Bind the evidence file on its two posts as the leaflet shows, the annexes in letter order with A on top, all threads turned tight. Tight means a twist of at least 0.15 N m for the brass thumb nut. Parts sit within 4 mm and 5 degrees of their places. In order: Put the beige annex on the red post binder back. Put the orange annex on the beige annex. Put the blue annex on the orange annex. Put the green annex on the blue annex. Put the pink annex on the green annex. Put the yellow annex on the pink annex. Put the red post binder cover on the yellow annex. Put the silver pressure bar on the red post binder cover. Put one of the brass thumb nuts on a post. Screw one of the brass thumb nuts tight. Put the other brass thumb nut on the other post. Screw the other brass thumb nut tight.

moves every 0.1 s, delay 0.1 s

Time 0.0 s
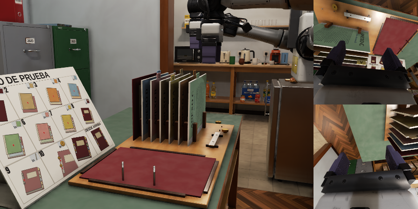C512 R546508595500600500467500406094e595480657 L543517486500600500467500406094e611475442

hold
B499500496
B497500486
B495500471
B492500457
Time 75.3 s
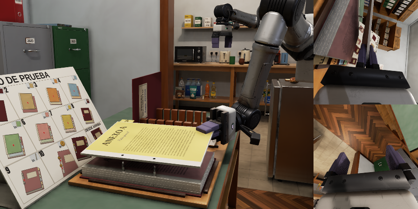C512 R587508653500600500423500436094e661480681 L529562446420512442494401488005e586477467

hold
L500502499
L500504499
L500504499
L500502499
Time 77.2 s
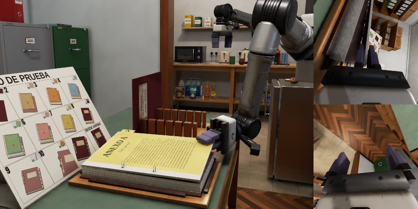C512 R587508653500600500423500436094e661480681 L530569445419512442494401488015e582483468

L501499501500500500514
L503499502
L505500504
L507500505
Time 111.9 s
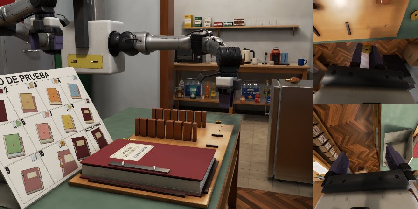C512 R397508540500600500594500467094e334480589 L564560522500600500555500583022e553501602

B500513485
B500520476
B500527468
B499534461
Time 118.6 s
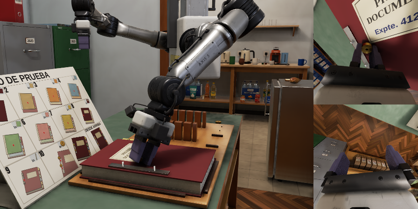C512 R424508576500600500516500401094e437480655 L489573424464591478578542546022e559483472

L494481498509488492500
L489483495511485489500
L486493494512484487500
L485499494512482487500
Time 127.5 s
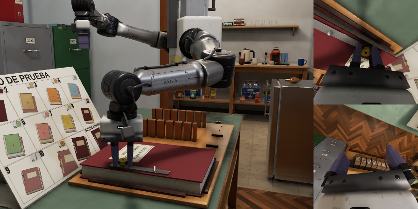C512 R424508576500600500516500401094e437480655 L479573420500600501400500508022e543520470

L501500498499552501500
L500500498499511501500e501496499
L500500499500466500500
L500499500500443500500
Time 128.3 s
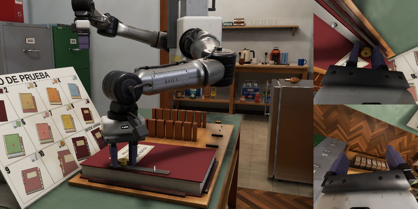C512 R424508576500600500516500401094e437480655 L480573420499600500408499461032e544519470

L500500500501439499500
L500500500501439499500
L500500500500439500500
L500500500500439499500
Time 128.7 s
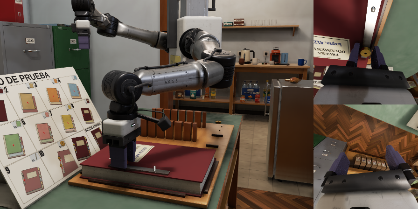C512 R424508576500600500516500401094e437480655 L480573420499600501473501404032e544521470

L500500500500439499500e499499500
L499500500500438500500
L500500500500439500500
L500500500501439500500
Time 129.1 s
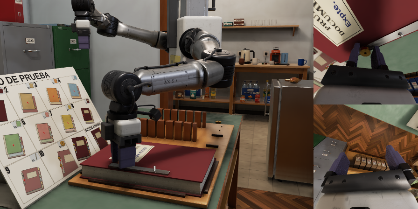C512 R424508576500600500516500401094e437480655 L480573420500600500559500419032e544520470

L500500500501439500500
L500500500500438500500
L500500500500439499500
L500500500500439500500
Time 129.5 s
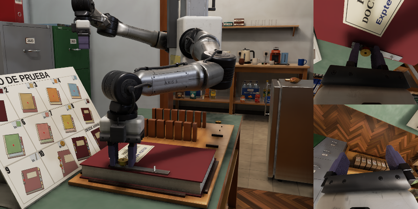C512 R424508576500600500516500401094e437480655 L480573420500600500600500495032e544521471

L500500500500438500500
L501500500501439500500e502498500
L500500500501439500468
L500499500500439500500
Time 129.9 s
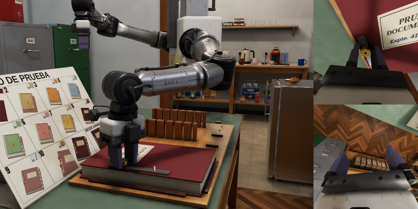C512 R424508576500600500516500401094e437480655 L480573420499600501566500575032e544522471

L500500500500443499500
L500500500500464500500
L500500500500486500500
hold
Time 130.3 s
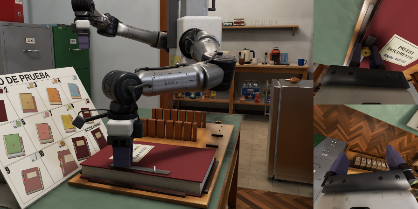C512 R424508576500600500516500401094e437480655 L480573420499600500507500600024e544523471

hold
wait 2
L500500500500525500500
L500500500500550500500
L500500500500561500500
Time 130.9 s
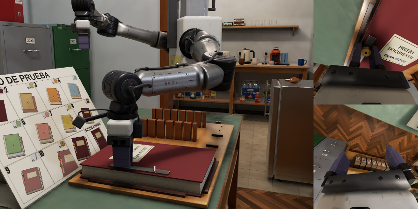C512 R424508576500600500516500401094e437480655 L480573420500600500519500598024e544522471

L500500500500561501500
L500500500500561501500
L500500500500561500500
L500500500499561500500
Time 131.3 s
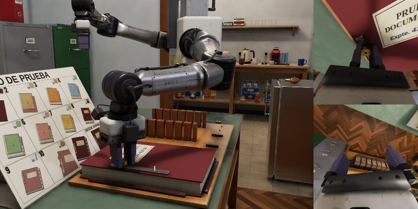C512 R424508576500600500516500401094e437480655 L480573420499600501588500547023e544522471

L500500500499561501500
L501500500500561500500
L501500500500562500500
L501500500500562500500
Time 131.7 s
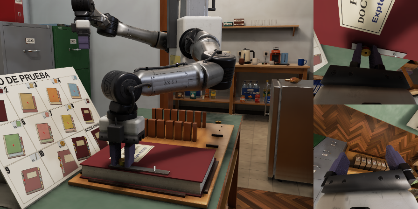C512 R424508576500600500516500401094e437480655 L479573420499600501592501461022e543522471

L501500500500561500500
L501500500500561501500
L501500500500561501500
L501500500499561500500
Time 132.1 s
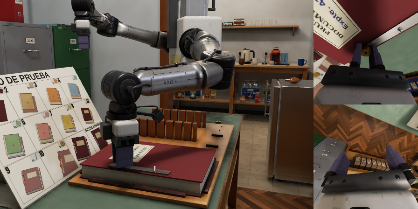C512 R424508576500600500516500401094e437480655 L479573420499600501526501404022e543521470

L501500500499561500500
L501500500499562500500
L501500499499561501500
L501500499500561501500e501493499
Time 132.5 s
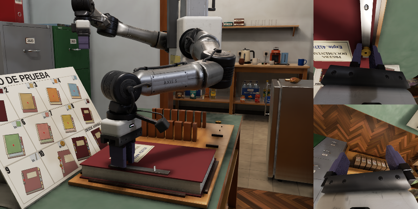C512 R424508576500600500516500401094e437480655 L479573420500600501441500419022e543521470

L501500499499561500500
L501500499499561500500
L501500499499561501510
L501500499499561501500
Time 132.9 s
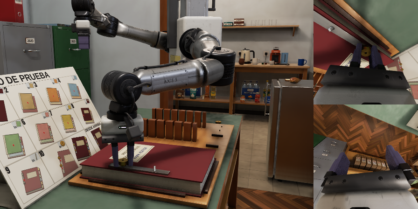C512 R424508576500600500516500401094e437480655 L479573420500600501400500495022e544519470

L501500499500553500500
L500500499500512500500
L500500499500467500500
L500500500500443500500
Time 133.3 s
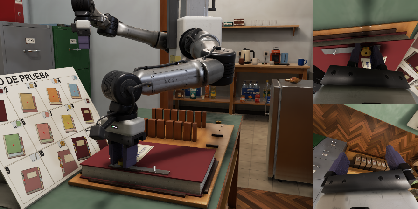C512 R424508576500600500516500401094e437480655 L480573420500600501415499553033e544519470

L500500500500439500500
L500500500500439500500
L500500500500438500500
L499500500501439499500
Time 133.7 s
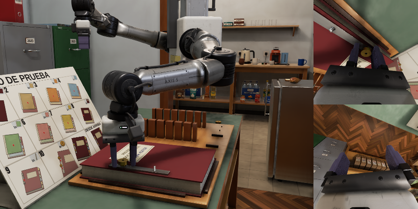C512 R424508576500600500516500401094e437480655 L480573420499600500404499471032e544519470

L499500500501439500500
L500500501500439500500
L501500500500439499500
L501500500501438499500
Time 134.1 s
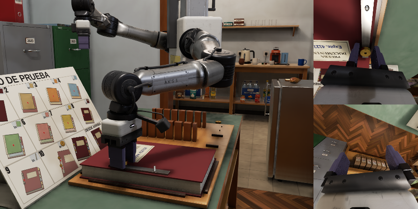C512 R424508576500600500516500401094e437480655 L479573420499600500462500407032e544520470

L499500500501438500500
L500501500500439500500
L500501500500439500500
L500500500500439500500
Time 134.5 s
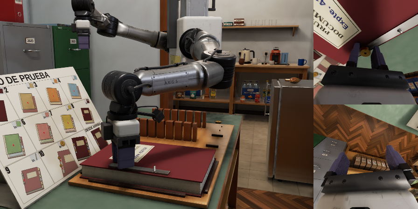C512 R424508576500600500516500401094e437480655 L480573420499600501549501413032e544521470

L500500500501439500500e500500500
L500500500501439500500
L500499500501439499500
L500500500501439499500
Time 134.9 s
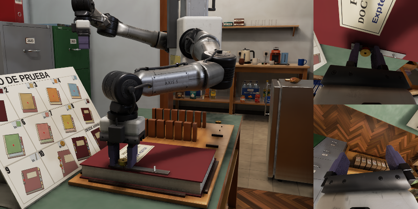C512 R424508576500600500516500401094e437480655 L480573420499600501599501484032e544521470

L500500500500439500500
L500500500500439500500
L500500500500439499468e500499500
L500500500500439499500
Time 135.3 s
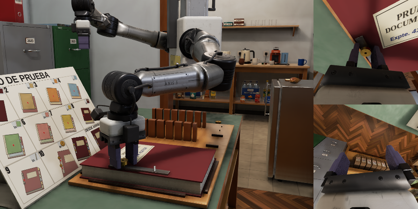C512 R424508576500600500516500401094e437480655 L480573420499600501574500567032e544523471

L500499500500443500500
L500500500500463500500
L500501500500486500500
hold
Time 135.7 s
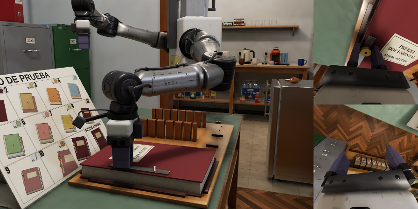C512 R424508576500600500516500401094e437480655 L480573420500600500508500600026e544523471

hold
hold
hold
L500500500500525500500
L500500500500550501500
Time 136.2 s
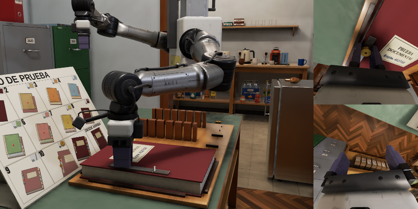C512 R424508576500600500516500401094e437480655 L480573420500600501510499600024e544523471

L500500500500560501500
L500500500500561500500
L500500500499561500500
L500500500499561501500
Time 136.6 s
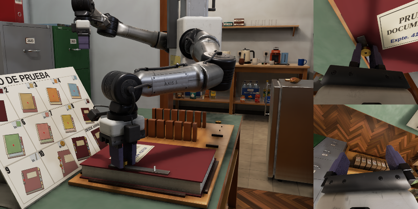C512 R424508576500600500516500401094e437480655 L480573420500600501583500556024e543522471

L500500501500561501500
L500500501500561500500
L500500501500562500500
L501500501500562500500
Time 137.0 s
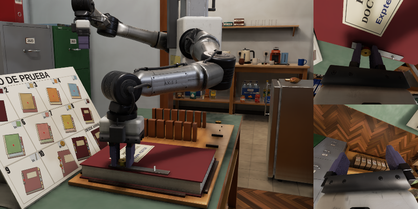C512 R424508576500600500516500401094e437480655 L479573420500600500596501471024e543522471

L501500501500561500500
L501500501500561501500
L501500500500561501500
L501500500500562500500
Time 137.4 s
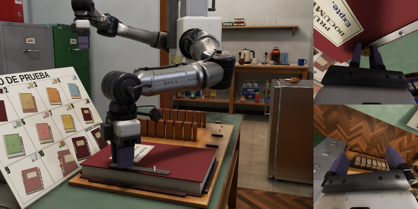C512 R424508576500600500516500401094e437480655 L479573420499600501537501407024e544521470

L501500500499561500500
L501500500499561500500e501494499
L502500499499561500500
L502500499499562500500
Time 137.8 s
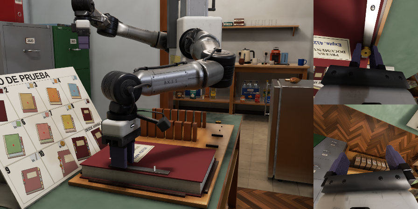C512 R424508576500600500516500401094e437480655 L479573420499600501451500413024e544520470

L501500499499561500500
L501500499499561500500
L501500499499561501500
L501500499500561501510
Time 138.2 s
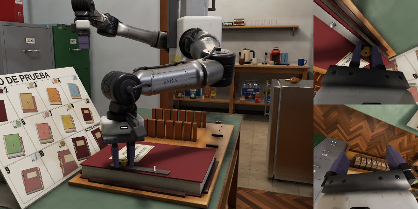C512 R424508576500600500516500401094e437480655 L479573420500600501401500484024e543520470

L501500499500562501508
L500500499499553501500
L500500499499511500500
L500500499500466500500
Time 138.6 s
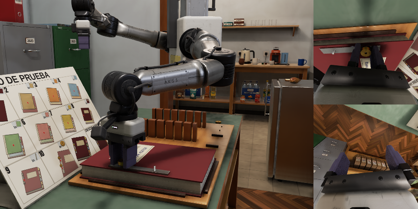C512 R424508576500600500516500401094e437480655 L480573420500600500418499558032e544519470

L500500500501444500500
L500500500501439500500
L500500500500438500500
L500500500500438499500
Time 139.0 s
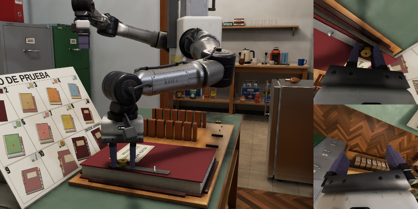C512 R424508576500600500516500401094e437480655 L480573420499600501402499482032e544520470

L500500500500439499500
L500500500500439500500
L500500500500439500500e500498499
L500500500501439500500
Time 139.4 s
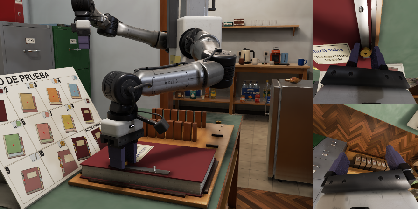C512 R424508576500600500516500401094e437480655 L480573420499600500453500412032e544521470

L500500500501439500500
L500500500501439499500
L500500500500439499500
L500500500500439500500
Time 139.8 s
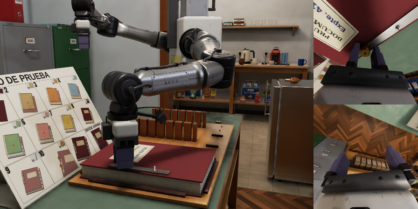C512 R424508576500600500516500401094e437480655 L480573420500600501539501408032e544521470

L500501501500439500500
L500500500501439500500
L500500500501439500500
L500500500500438500500
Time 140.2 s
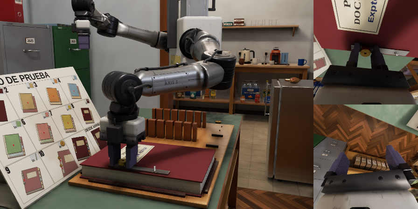C512 R424508576500600500516500401094e437480655 L480573420499600501596501473032e544522471

L500500500500439499500e500499500
L500500500501439499500
L500499500500439500500
L500500500500439500468
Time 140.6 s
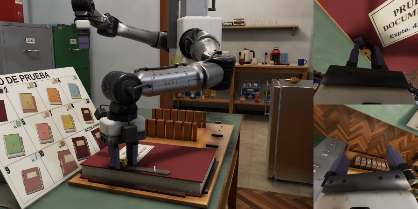C512 R424508576500600500516500401094e437480655 L480573420500600501581500558032e543522471

L500500500500439500500
L500500500501443500500
L500500500500463500500
hold
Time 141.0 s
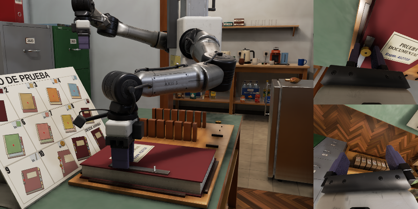C512 R424508576500600500516500401094e437480655 L480573420499600501511499599028e544523471

L500500500500498500500
hold
hold
hold
L500500500500525500500
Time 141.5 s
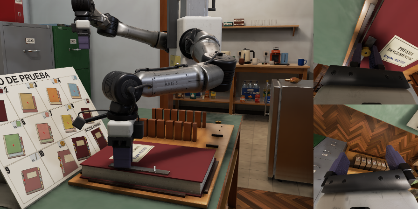C512 R424508576500600500516500401094e437480655 L480573420499600501506499600022e544523471

L500500500500550500500
L500500500500560500500
L500500500499561500500
L500500500499561501500
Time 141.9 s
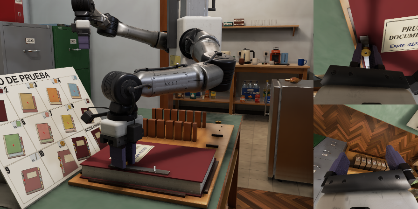C512 R424508576500600500516500401094e437480655 L480573420500600501568500574022e543523471

L500500500500561501500
L500500500500561500500
L500500500500561500500
L500500500500561501500
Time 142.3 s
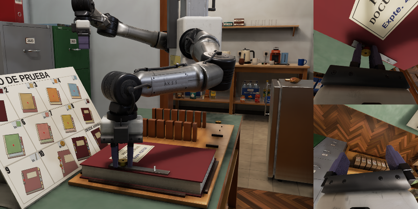C512 R424508576500600500516500401094e437480655 L479573420500600501600500493022e543522471

L501500500500562501500e502494499
L501500500500562501500
L501500500500561500500
L501500500499561500500
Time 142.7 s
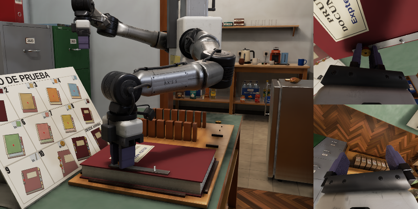C512 R424508576500600500516500401094e437480655 L479573420499600501557501418022e543521470

L501500500499561501500
L501500500499561500500
L501500500499562500500
L501500500500561500500
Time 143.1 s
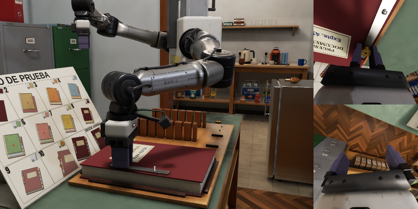C512 R424508576500600500516500401094e437480655 L479574420499600501471500404022e544520470

L501500499499561500500
L501500499499562500500
L501500499499561501500
L501500499500561501500
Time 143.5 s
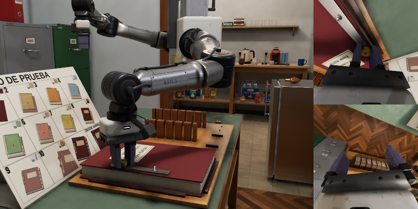C512 R424508576500600500516500401094e437480655 L479574420500600501407500463022e543520470

L501500499500561501510
L501500499499561501500
L500500499499553501500
L500500499500512500500
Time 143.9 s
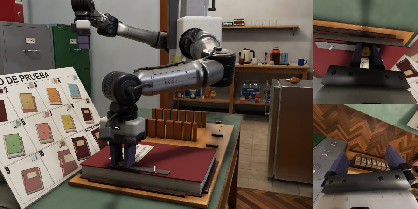C512 R424508576500600500516500401094e437480655 L480574420499600501412499548022e544520470

L500500499500467500500
L500500500500443500500
L500500500500439500500e500497499
L500500500501439500500
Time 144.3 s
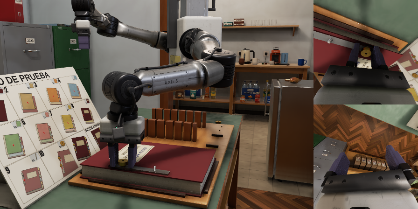C512 R424508576500600500516500401094e437480655 L480574420499600500400499504032e544520470

L500499500501439500500
L500500500500439499500
L500501501500439499500
L499500501501438500500
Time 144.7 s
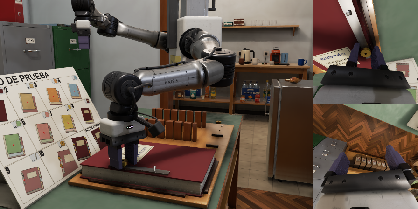C512 R424508576500600500516500401094e437480655 L480574420500600500434500425032e544520470

L500500500501438500500
L500500499500439499500
L500500500500439499500
L500500500500439500500
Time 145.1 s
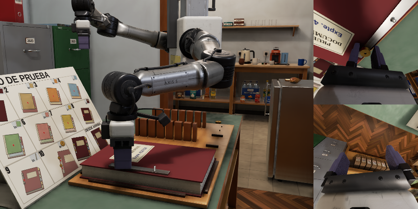C512 R424508576500600500516500401094e437480655 L480574420500600500518500402032e544521470

L500501500501439500500
L500500500501439500500
L500500500500439500500
L500500500500439499500e502498501
